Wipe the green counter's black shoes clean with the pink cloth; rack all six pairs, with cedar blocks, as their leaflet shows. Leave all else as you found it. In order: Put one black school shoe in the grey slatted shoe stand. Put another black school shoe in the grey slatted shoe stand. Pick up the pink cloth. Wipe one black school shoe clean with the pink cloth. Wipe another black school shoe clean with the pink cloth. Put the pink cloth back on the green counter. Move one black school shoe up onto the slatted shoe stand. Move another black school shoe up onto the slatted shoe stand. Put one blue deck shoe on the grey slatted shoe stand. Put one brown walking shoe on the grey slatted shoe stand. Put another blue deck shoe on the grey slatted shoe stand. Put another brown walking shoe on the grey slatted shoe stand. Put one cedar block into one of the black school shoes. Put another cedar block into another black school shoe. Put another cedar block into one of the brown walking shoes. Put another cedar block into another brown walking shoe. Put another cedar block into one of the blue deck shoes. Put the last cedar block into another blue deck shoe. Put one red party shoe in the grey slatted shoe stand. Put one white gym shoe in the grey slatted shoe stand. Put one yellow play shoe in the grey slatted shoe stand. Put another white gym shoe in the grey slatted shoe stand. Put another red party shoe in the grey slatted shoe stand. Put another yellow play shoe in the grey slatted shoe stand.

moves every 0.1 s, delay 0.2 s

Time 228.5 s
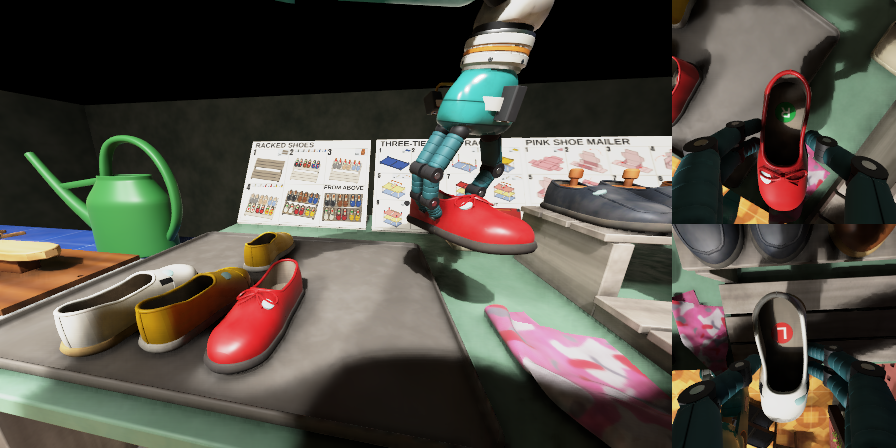C515 R612510291500600499598500482047t500467645i512531647m488532647e637451220 L539516330493598519594500534045t500531645i512470646m488468646e470461303 E500515

hold
hold
hold
hold
R504502501501501500500
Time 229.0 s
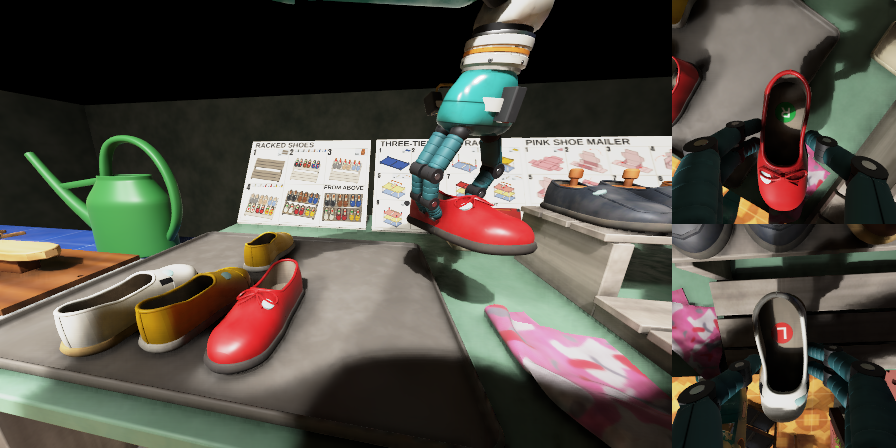C515 R612515291500600500598500482047t500467645i512531647m488532647e637451220 L539516330493598519594500534045t500531645i512470646m488468646e470461303 E500515

R507506503
R506515508
R503523513
R502524512
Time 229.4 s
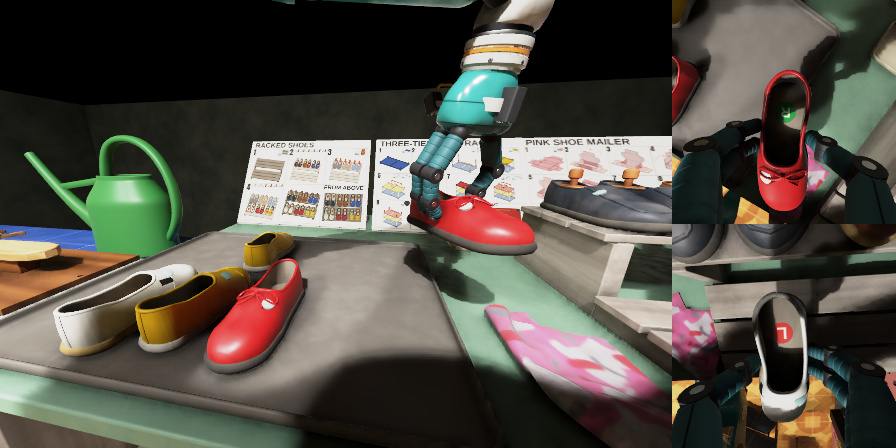C515 R614517292500600501598500481047t500467645i512531647m488532647e637451220 L539516330493598519594500534045t500531645i512470646m488468646e470461303 E500515

R501521508
R501519503
R500518500
R500516499
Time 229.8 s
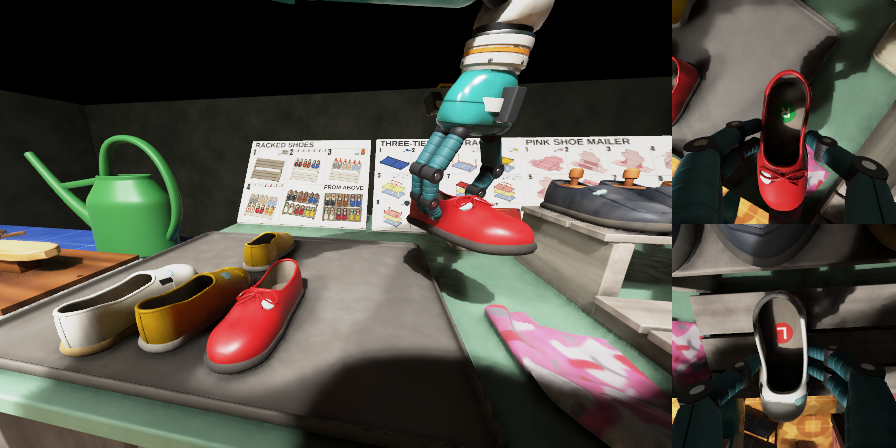C515 R615528296500600500598500481047t500467645i512531647m488532647e637450226 L539516330493598519594500534045t500531645i512470646m488468646e470461303 E500515

R500514499t500519495i500485496m500484496
R500508500t500507499i500495499m500494499
Rt500499500i500501500m500501500
Rt500498500i500502500m500502500
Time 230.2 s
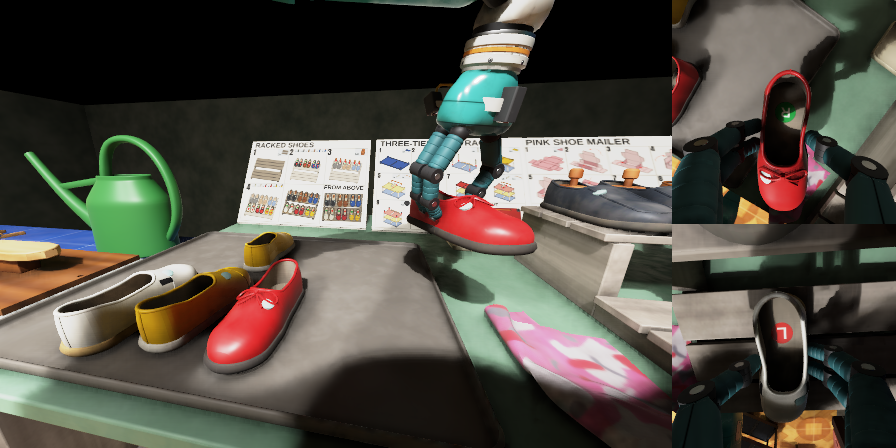C515 R615534296500600500598500481048t500467645i512531647m488532647e637450228 L539516330493598519594500534045t500531645i512470646m488468646e470461303 E500515

Rt500497500i500503500m500503500
Rt500496500i500504500m500504500
Rt500496500i500504500
R500499500t500498500
Ri500502500
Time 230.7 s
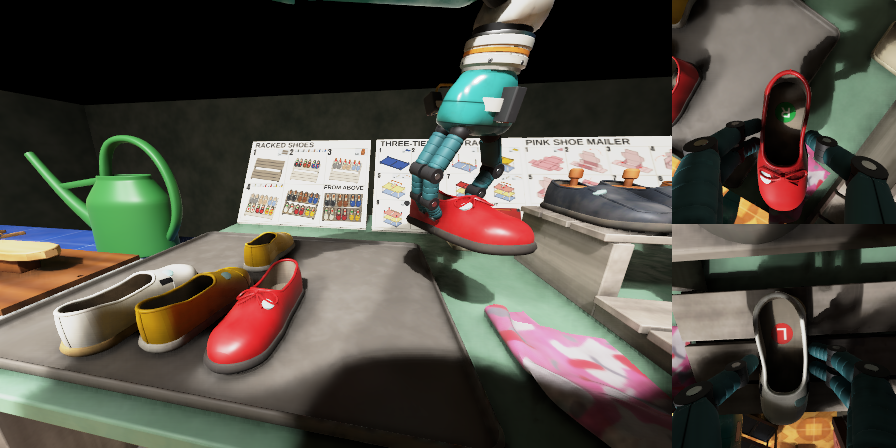C515 R615535296500600500598500481056t500462645i512535647m488536647e637450229 L539516330493598519594500534045t500531645i512470646m488468646e470461303 E500515

hold
hold
R500491500 L490499498
R499481500 L478499496
R494469501e501503493 L460499493
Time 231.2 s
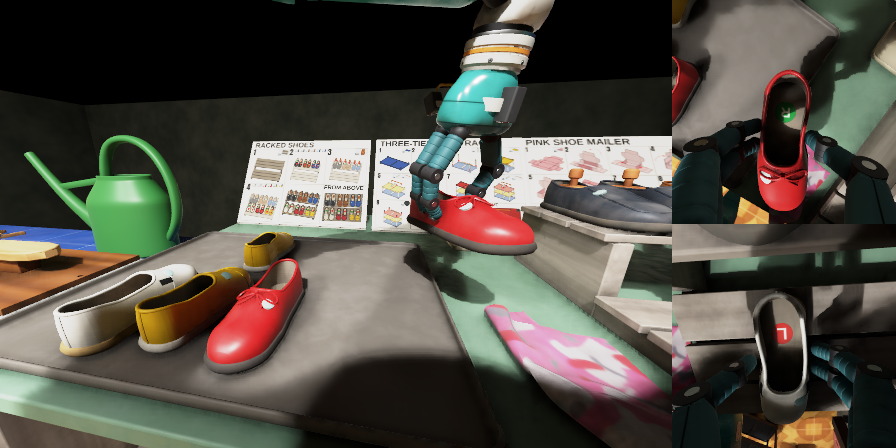C515 R615534296500600500598500481059t500461645i512537647m488537647e637450229 L539516330493598519594500534045t500531645i512470646m488468646e470461303 E500515

R486464502 L445500489500500500500
R470473505 L436500488e434496507
R454488507 L433501487
R444498509 L433500487
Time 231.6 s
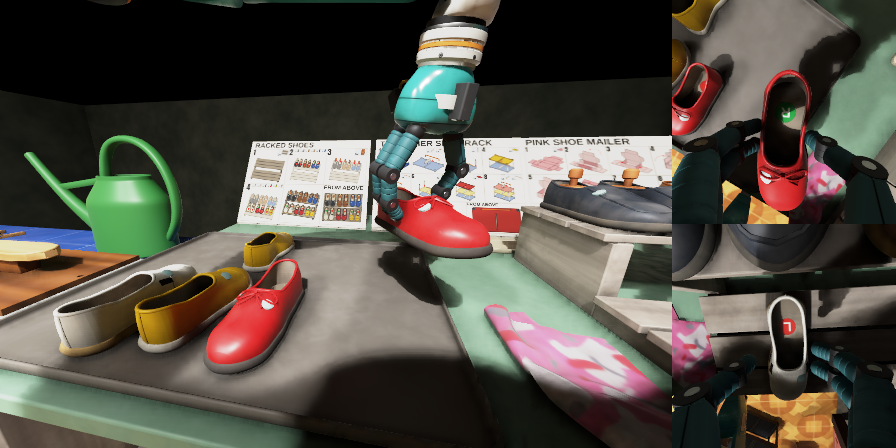C515 R612522297500600501598501481059t500461645i512537647m488537647e637450226 L523516328493598520594500534045t500531645i512470646m488468646e453460307 E500515

R439502510499501500500 L433500487
R437503510 L433500487
R436504510e478489557 L433500487
R437504509500500500500e472488557 L433500487t500475492m500521494
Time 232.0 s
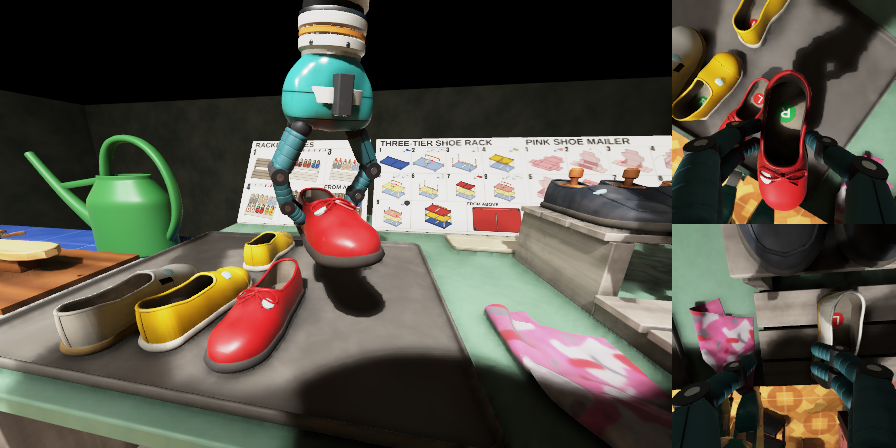C515 R589519301500600500598500481059t500461645i512537647m488537647e635447242 L494516322494598520594499534045t500531645i512470646m488468646e423459306 E500515

R437503510e467490556 L433500487
R437504510e460493555 L434500487
R437504510500501501500e455494551 L434500487
R436503511 L433500487
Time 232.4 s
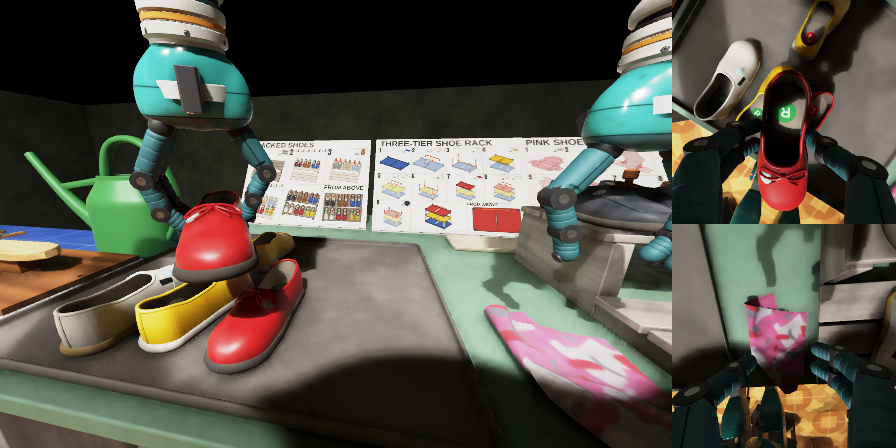C515 R562521305501600500598499480059t500461645i512537647m488537647e623443267 L465516317494598520594499534045t500531645i512470646m488468646e395458293 E500515

R437503511 L433500487500500501500
R437504510500500500500 L435499487
R437504510e440501532 L440499488
R437504510e440500525 L454500491
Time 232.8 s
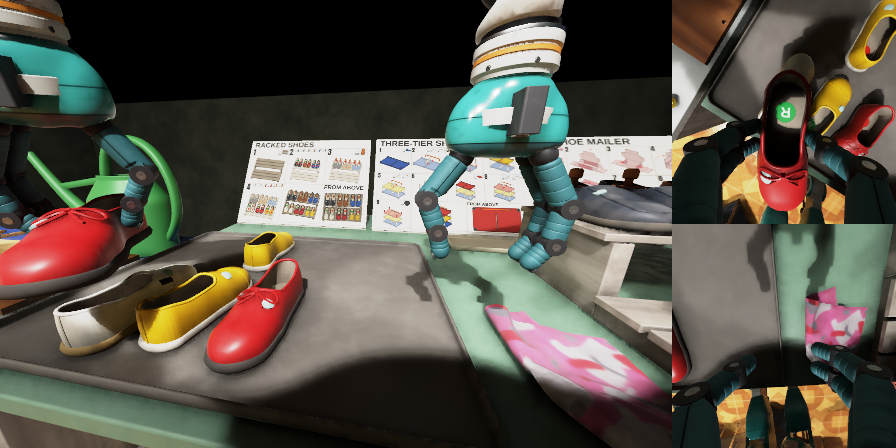C515 R534523310500600500598500480059t500461645i512537647m488537647e602441289 L436516312493598520594500534045t500531645i512470646m488468646e373455268 E500515

R437504511501501501500 L471500494
R437504511 L486500497
R437503511
R436504511
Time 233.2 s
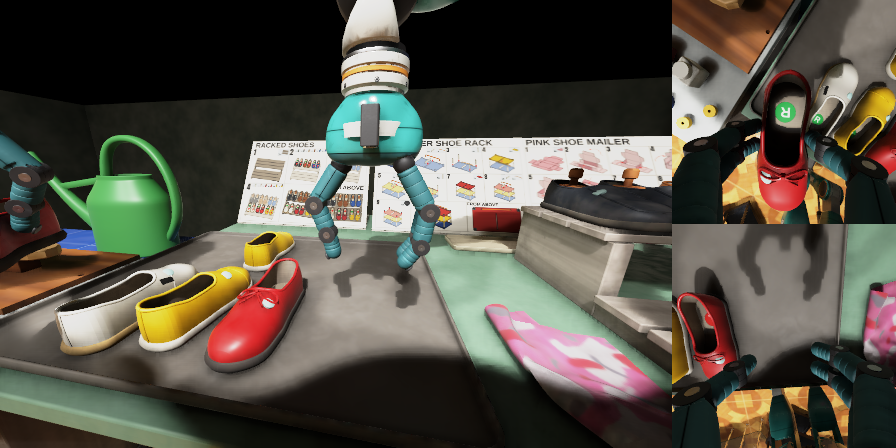C515 R506525315500600500598500479059t500461645i512537647m488537647e576443301 L416516308493598520594500534045t500531645i512470646m488468646e366449246 E500515

R437504511
R439504511 L500499500
R444504510
R459506507
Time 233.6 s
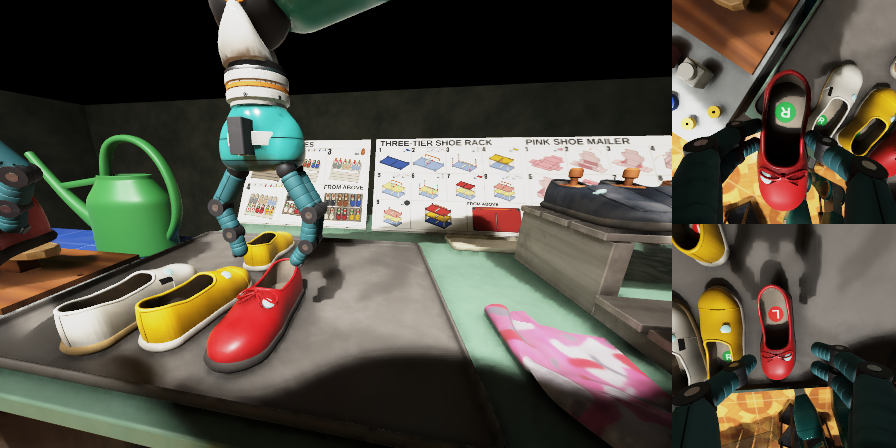C515 R478526319500600500598500478059t500461645i512537647m488537647e549449304 L415516308493598519594500534045t500531645i512470646m488468646e365449245 E500515

R476507504
R490504503
R497501502500501500500
R500500501
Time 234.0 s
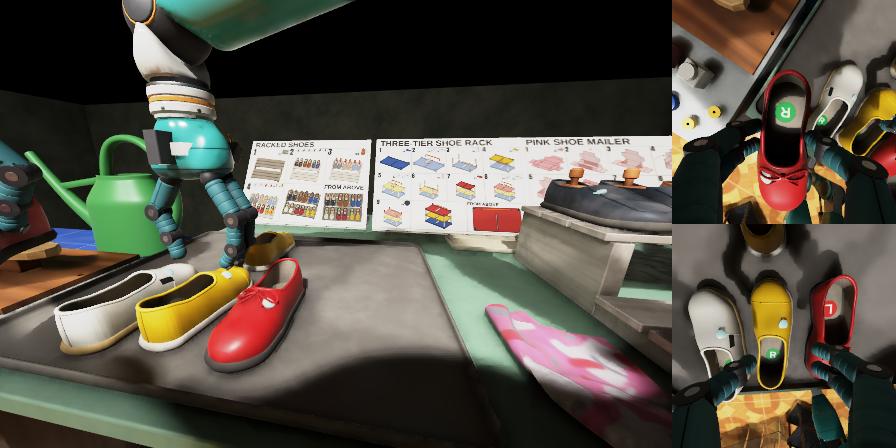C515 R460529322500600500598500478059t500461645i512537647m488537647e531455301 L415516308493598519594500534045t500531645i512470646m488468646e366448245 E500515

hold
R501500500
hold
hold
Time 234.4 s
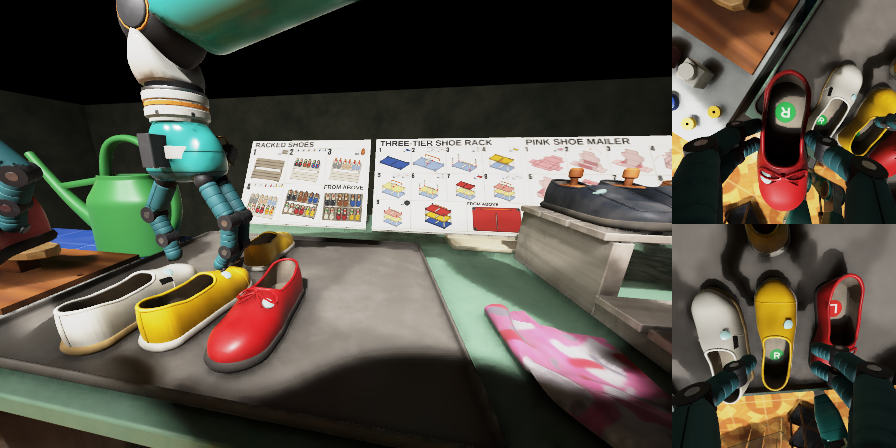C515 R459529322500600499597500478059t500461645i512537647m488537647e529456301 L415516308493598520594500534045t500531645i512470646m488468646e365448245 E500515

hold
R497507499500502500500
R494515498500504500500e492505497
R492522497500504500500
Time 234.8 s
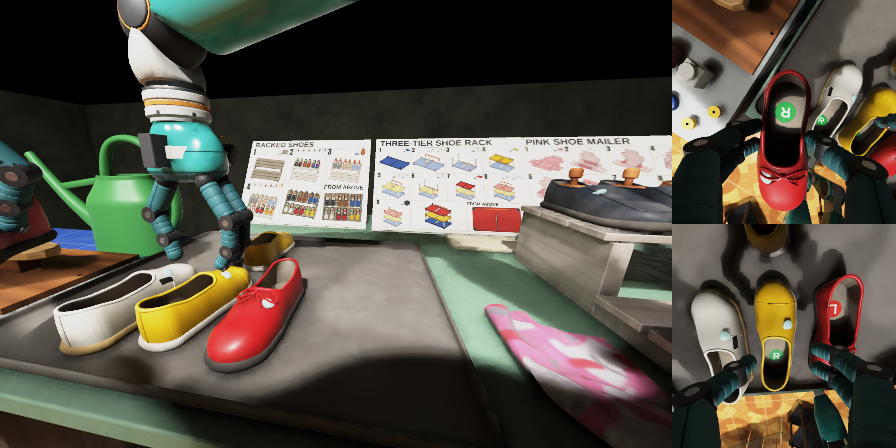C515 R459529323500600500597500477059t500461645i512537647m488537647e530456301 L415516308493598520594500534045t500531645i512470646m488468646e365449245 E500515

R493524498501504500500t500504500i500496500m500496500
R496524498t500505500i500495500m500495500
R499518500t500505500i500495500m500495500
R500509500t500505500i500495500m500495500
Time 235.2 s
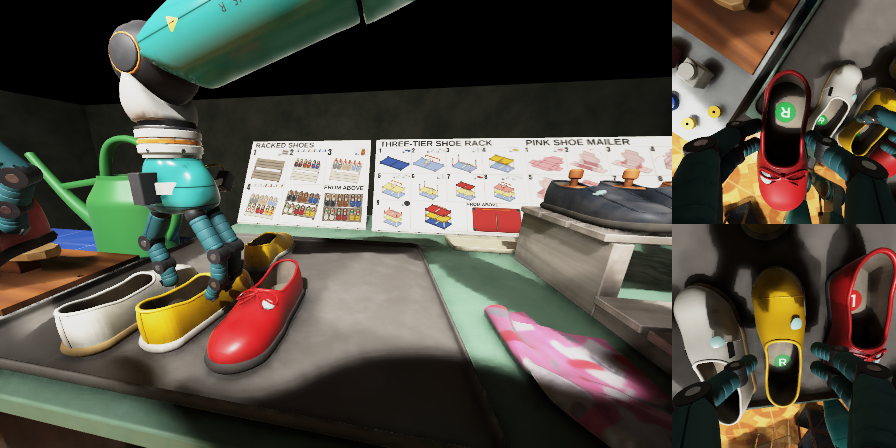C515 R456539321500600500596500472056t500463645i512536647m488536647e526460299 L415516308493598519594500534045t500531645i512470646m488468646e365449245 E500515

R500503500t500505500i500495500m500495500
Rt500499500i500499500m500495500
Rt500504499i500497499m500497499
Rt500514497i500489498m500490498
Rt500524493i500482496m500483496
R500499500t500526492i500480495m500481495
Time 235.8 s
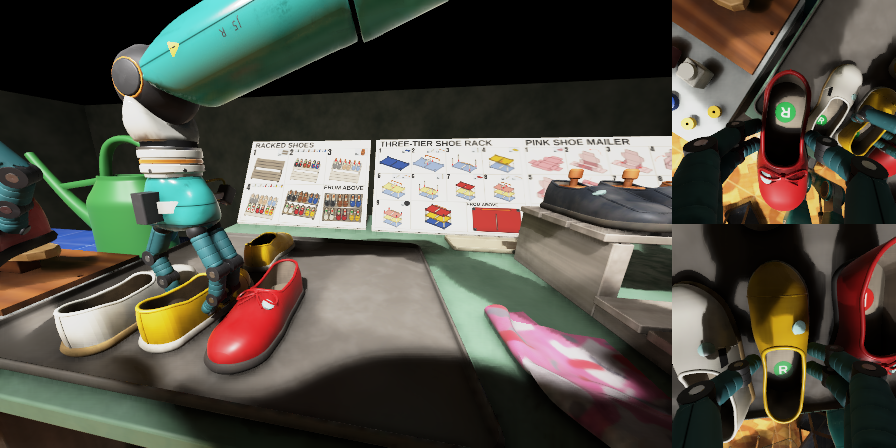C515 R456543321500600500596500471047t500467645i512532646m488530647e525463299 L415516308493598520594500534045t500531645i512470646m488468646e365449245 E500515

R500491500t500526492i500480495m500480495
R501479500
R502462501500501501500
R507450501500504500500 L502499500
R522454504500513500500 L508498502
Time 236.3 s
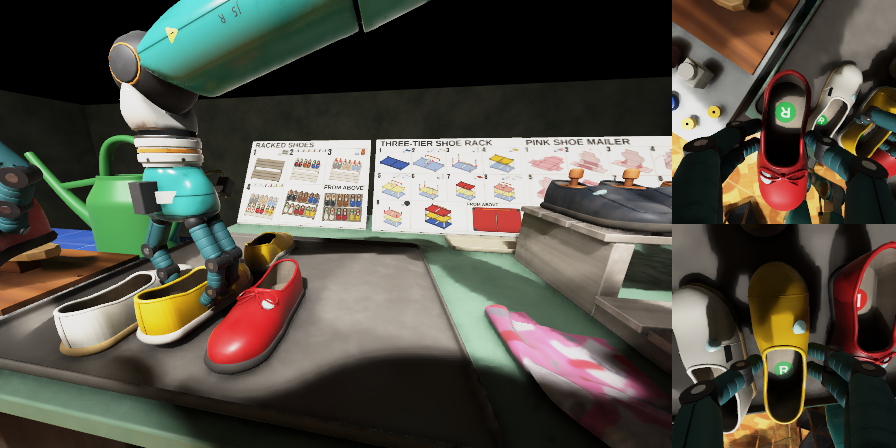C515 R456539321500600500596500471045t500468645i512531646m488530647e526461299 L415516308493598519594500534045t500531645i512470646m488468646e365449245 E500515

R538465507499522500500 L518497504
R552476511499530500500 L535495507
R560481512499534500500 L549492509e516510551
R563484512499536499500 L557490511e524508559
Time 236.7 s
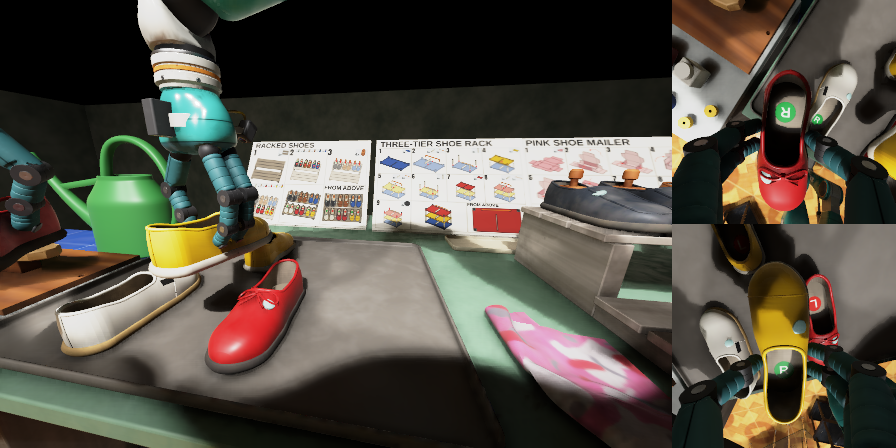C515 R465520323500600500589500454045t500468645i512531646m488530647e537448301 L419516309493598520594500534045t500531645i512470646m488468646e366450249 E500515

R563484512499537499500 L559490512e533507561
R562484512499537499500 L560491512e540506559
R563485513499536499500 L560490511e546502554
R562484513500536500500 L561489512e550500548
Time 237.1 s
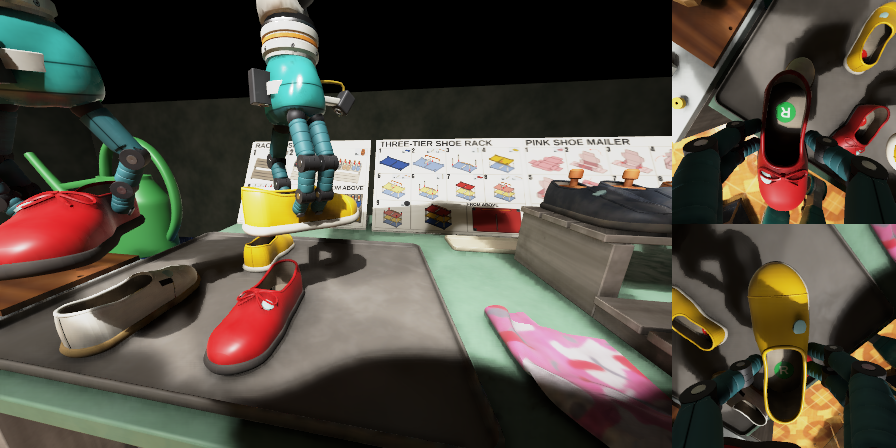C515 R492512328500600500553500415045t500468645i512531646m488530647e561439301 L442512313493598520594500534045t500531645i512470646m488468646e377454273 E500515

R563485512500536500500e545487482 L561490511500500499500e553499542
R562484513500537499500 L561490511e555497535
R562483512499537499500 L560490511e557496529
R562484512499536499500 L560490512e558494523
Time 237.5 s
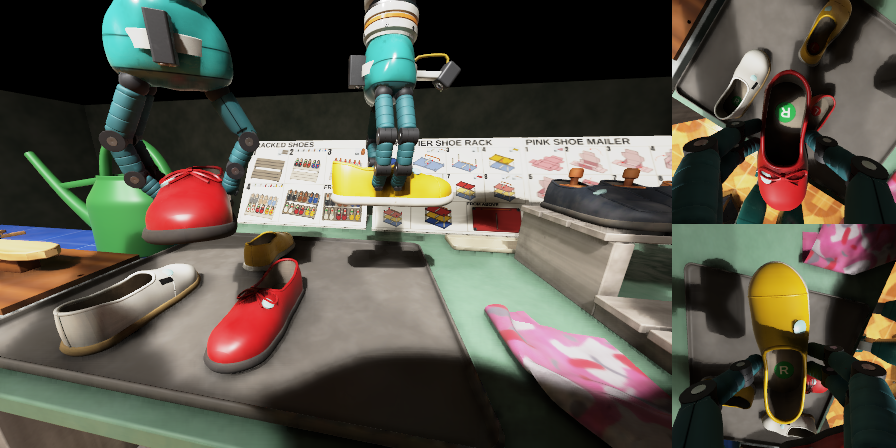C515 R519506334499600500501500400045t500468645i512531646m488530647e583432295 L468507318493598519594500534045t500531645i512470646m488468646e399454294 E500515

R562484513500536499500 L560490512
R562485513500536499500 L560490511
R562484513499536500500 L560490511
R560485513499535500500 L560490511
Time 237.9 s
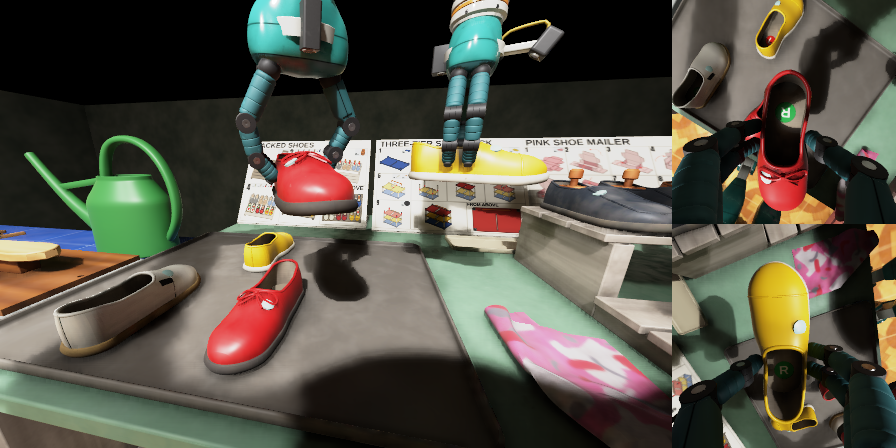C515 R547499339500600500448500415045t500468645i512531646m488530647e599430285 L494503322493598519594500534045t500531645i512470646m488468646e424452305 E500515

R556486512500533499500 L559490512
R543489509500525499500 L557490511
R527493505500515499500e504498494 L552491510
R512497502500507499500 L539493508
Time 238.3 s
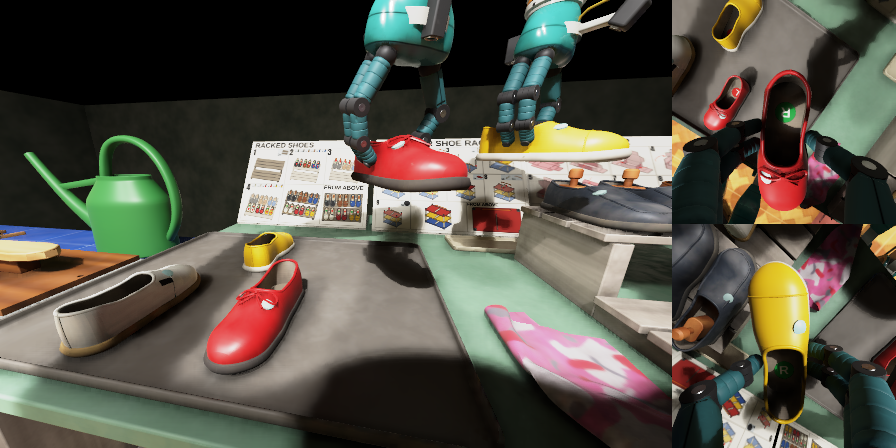C515 R573492344499600500412499453045t500468645i512531646m488530647e608431278 L521499327493598519594501534045t500531645i512470646m488468646e451450305 E500515

R503498501 L524495505
L511497503
hold
hold
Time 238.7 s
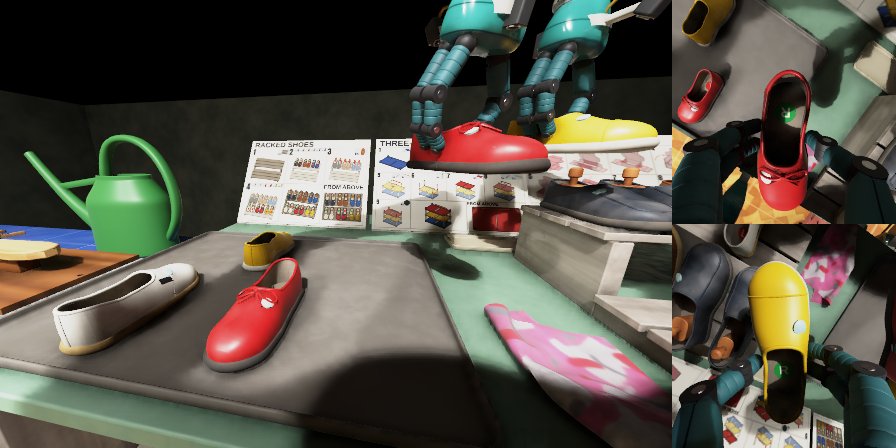C515 R580490346500600500406500466045t500468645i512531646m488530647e609430276 L538496330493598519594500534045t500531645i512470646m488468646e471448300 E500515

hold
B500499499
B500496493
B501491481
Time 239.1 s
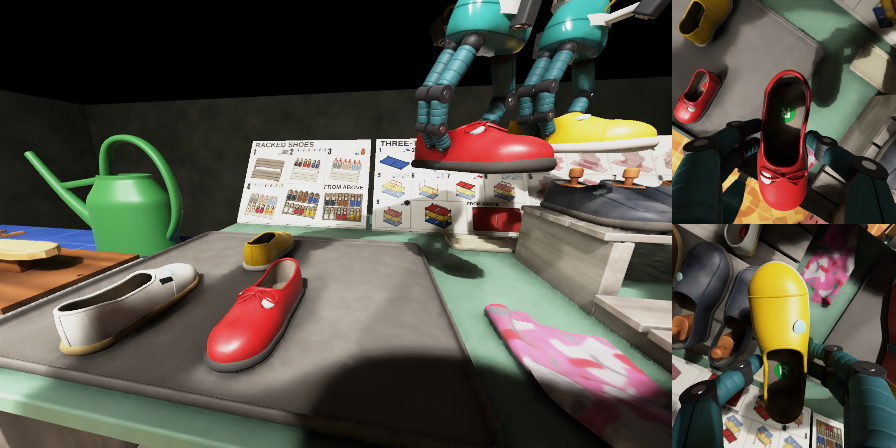C515 R580490346500600500406500466045t500468645i512531646m488530647e609430276 L539496330493598520594500534045t500531645i512470646m488468646e471448300 E500515

B501484467
B501478455
B501473445
B502469437
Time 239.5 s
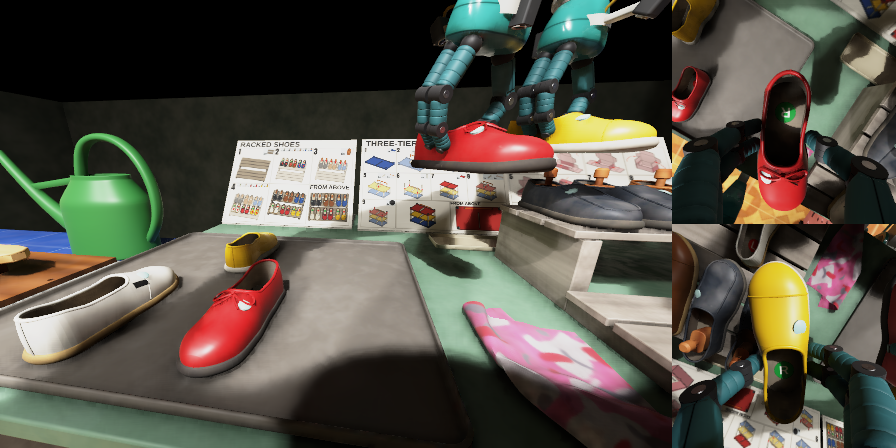C515 R580490346500600500406500466045t500468645i512531646m488530647e610430276 L539496331494598520594499534045t500531645i512470646m488468646e472448300 E500515

B501467432
B501466429
B501466430
B501467433
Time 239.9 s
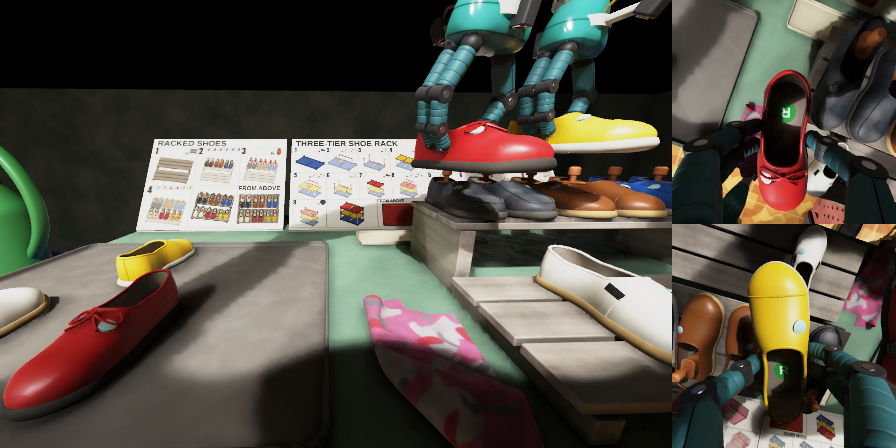C515 R580490346500600500406500466045t500468645i512531646m488530647e610430276 L539496330493598520594500534045t500531645i512470646m488468646e471448300 E500515

B501470439
B501475447
B501480459
B501486471
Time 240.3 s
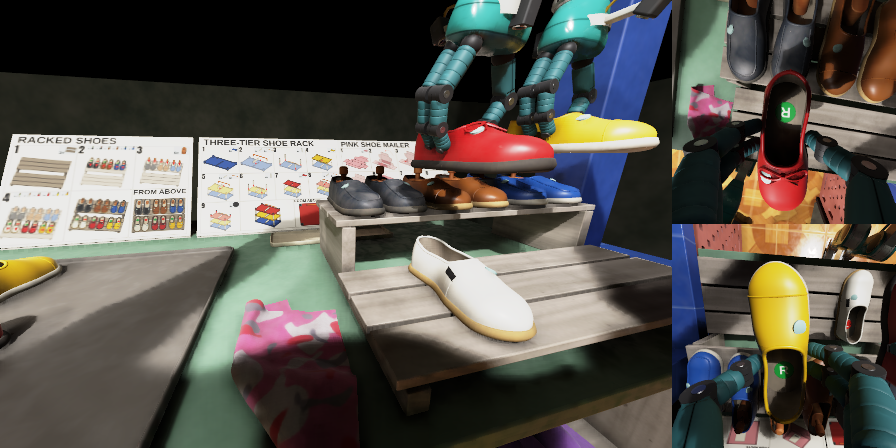C515 R580490346500600500406500466045t500468645i512531646m488530647e609430276 L539496330493598520594500534045t500531645i512470646m488468646e471448300 E500515

B501493484
hold
hold
hold
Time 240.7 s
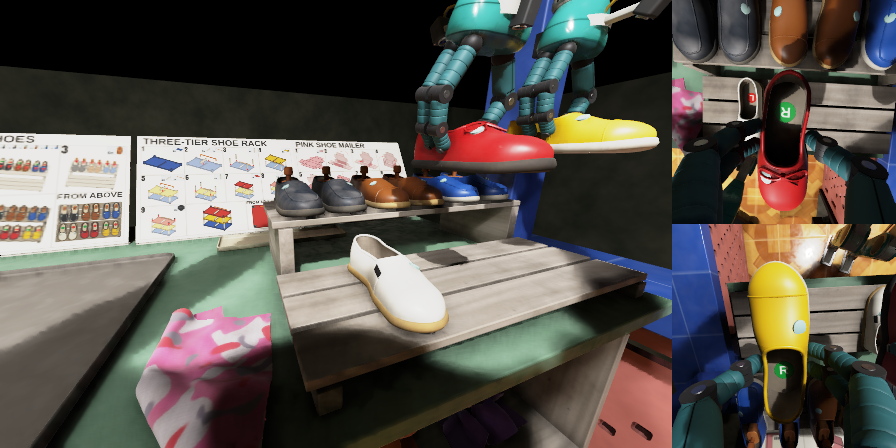C515 R580490346500600500406499466045t500468645i512531646m488530647e609430276 L539496330493598520594500534045t500531645i512470646m488468646e471448300 E500515

hold
hold
R500508500 L500509500
R500518500501499500500 L499522499
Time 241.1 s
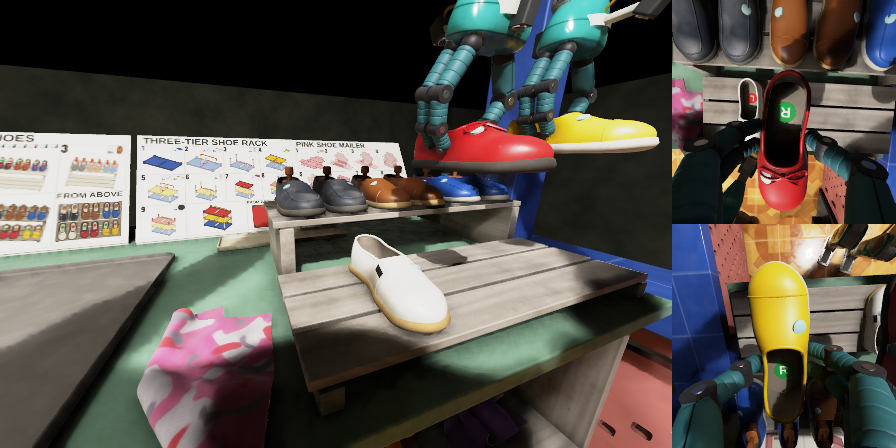C515 R580490346500600500406500466045t500468645i512531646m488530647e609430276 L539496330493598520594500534045t500531645i512470646m488468646e471448300 E500515

R501534501501498499500 L500540500
R501546501501497499500 L500551501
R500552501 L498551506
R499550502 L496543510500499499500
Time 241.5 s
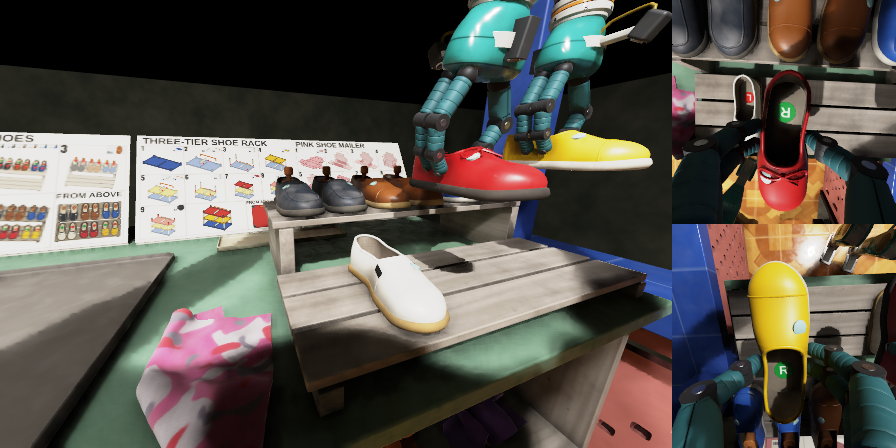C515 R580498346501600501407501464045t500468645i512531646m488530647e611433277 L539505330493598520594500534045t500531645i512470646m488468646e470453302 E500515

R496543508e493514514 L496533511
R495534514e487511517 L496526508500500500500
R496525512e490510513 L498521504
R498520505 L499519501
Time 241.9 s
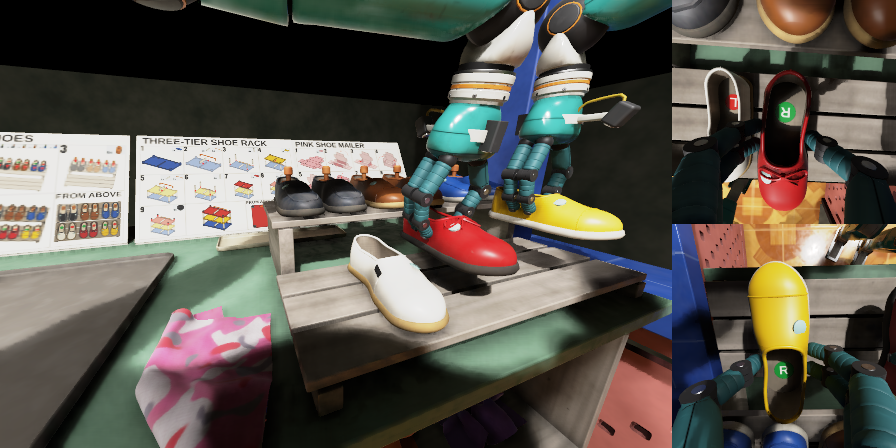C515 R580519348501600501407501463045t500468645i512531646m488530647e610440282 L538525334493598520594499535045t500531645i512470646m488468646e469464303 E500515

R500517501 L500516500
R500516500 L501514500
R500515500 L500508500
R500512500t500519494i500484496m500485496 L500503499t500481495i500515496m500516496
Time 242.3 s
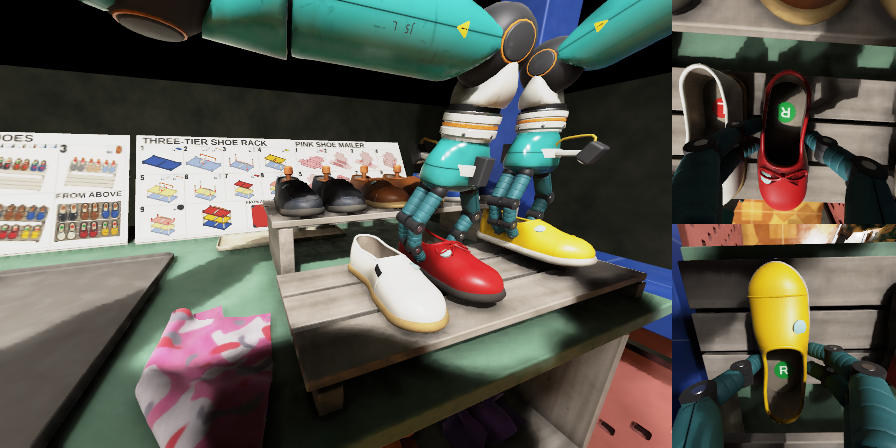C515 R579529351501600501407501462045t500468645i512531646m488530647e607444286 L537533335493598520594500534045t500531645i512470646m488468646e469468304 E500515

R500507500t500507499i500495499m500495499 Lt500493499i500505499m500506499
Rt500499500i500501500m500501500 L500502500t500501500i500499500m500499500
R500500500t500498500i500502500m500502500 Lt500502500i500498500m500498500
Rt500497500i500503500m500503500 Lt500503500i500497500m500497500
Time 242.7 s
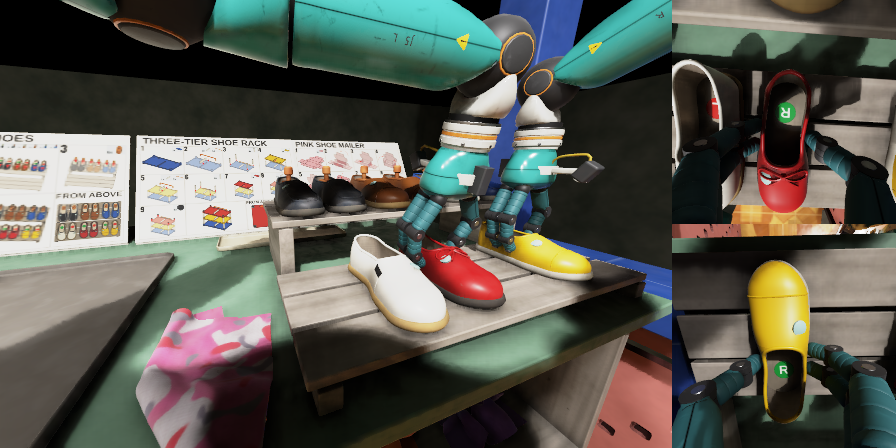C515 R579534351501600501407501462046t500468645i512531646m488530647e607446287 L537535335493598520594499535046t500532645i512470646m488468646e470469304 E500515

Rt500497500i500504500m500504500 Lt500504500i500496500m500496500
Rt500497500 Lt500504500i500495500m500496500
Rm500504500 Li500497500m500499500
hold
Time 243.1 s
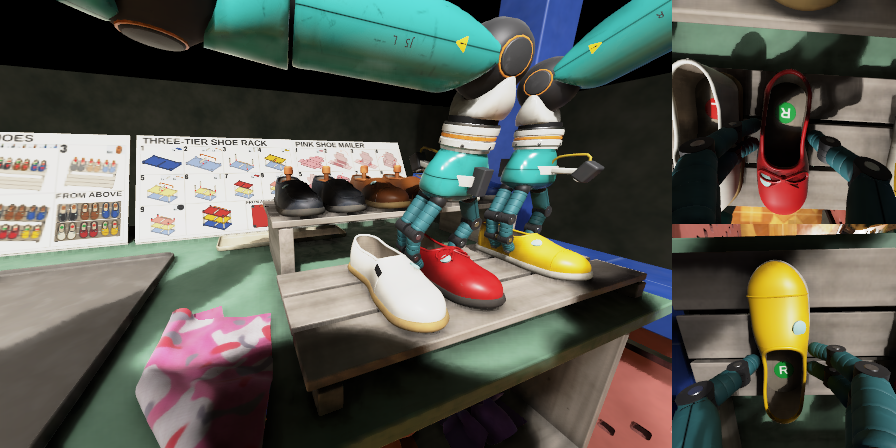C515 R579534351501600501407501462052t500464645i512535646m488533647e607446287 L537535335493598520594500535053t500536645i512466646m488464646e470470304 E500515

hold
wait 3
R499500500 L499499500
hold
hold
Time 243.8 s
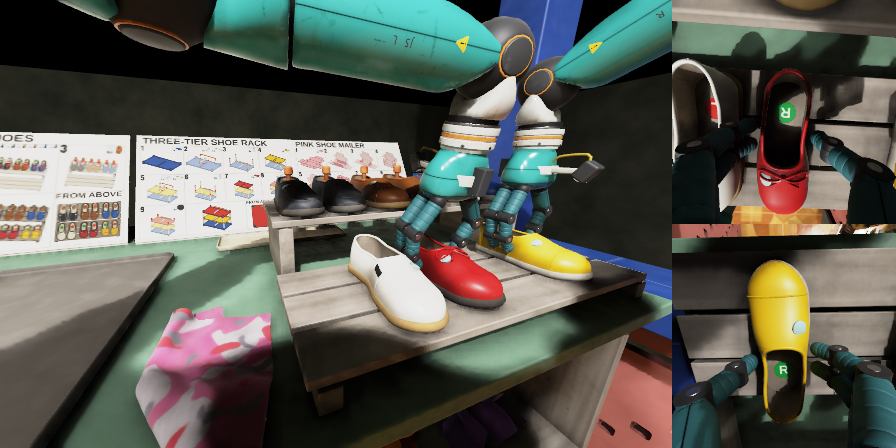C515 R579534351501600501407501462057t500462645i512536646m488537647e607446287 L537535335493598520594499534058t500538645i512464646m488463646e470470304 E500515

hold
L500491500
L500480500
L500463500
R500499500 L500449500
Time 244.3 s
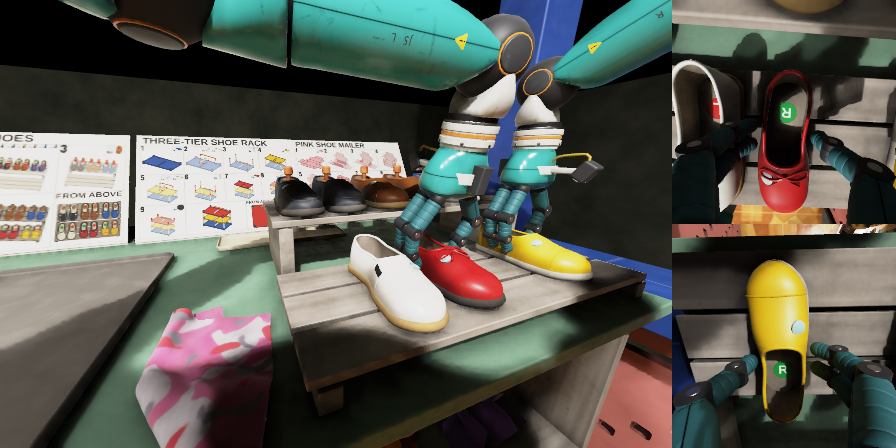C515 R579534351501600501407501462057t500462645i512536646m488537647e607446287 L537534335493598520594499534058t500538645i512464646m488463646e469469304 E500515

R500490500 L499439499
R498480500500498500500 L499438499
R491468497500492500500 L496444499500498500500
R481463494500483500500t500498500i500502500m500502500 L490454499500494499500t500502500i500497500m500497500
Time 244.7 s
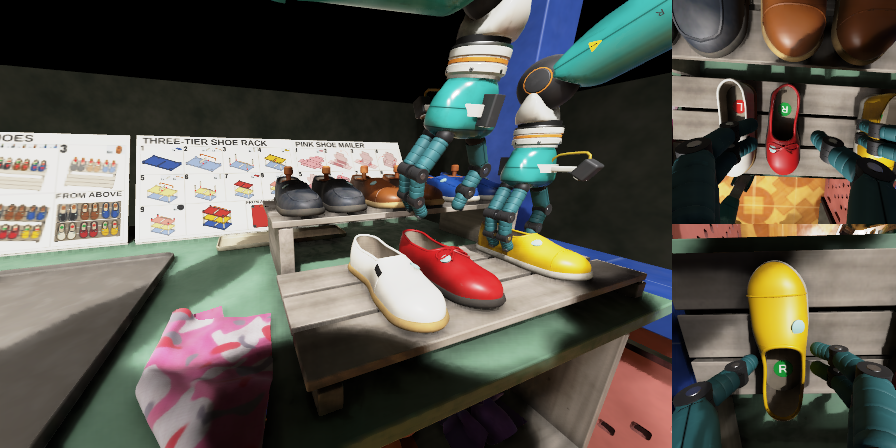C515 R579533351501600501407501462057t500462645i512536646m488537647e607445287 L537513335494598520594499534058t500538645i512464646m488463646e469457303 E500515

R467470490500472500500 L475473498500487497500
R455480487500462500500e488488504 L460491497500479495500t500502500
R449485485499457499500e483490508 L448506497499473494500
R447486485499456499500e480492510 L441513496499469494500
